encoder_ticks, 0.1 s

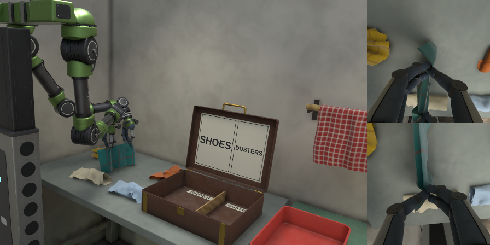R joints -23 -1 104 36 -84 118, 431 -6 941, 0 0 -100, -5 -100 0, 0, tips 0 -9 144, 12 5 145, -12 4 146. L joints -17 25 71 39 -85 104, 589 -9 942, 0 0 -100, -5 -100 0, 0, tips 0 6 146, 12 -6 147, -12 -6 146. Torso joints 756. Base. Camera -783 -1378 1532, 80 56 -23, 58 -81 5
1789,2037,3237,2453,1087,3392,0,0,-9,144,12,5,145,-12,4,146,1852,2328,2851,2491,1082,3233,0,0,6,146,12,-6,147,-12,-6,146,756,0,0,2048

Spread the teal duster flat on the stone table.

1789,2037,3235,2453,1088,3391,0,0,0,140,12,-2,142,-12,-5,143,1852,2328,2851,2491,1083,3233,0,0,-9,139,12,6,142,-12,4,142,756,0,0,2048
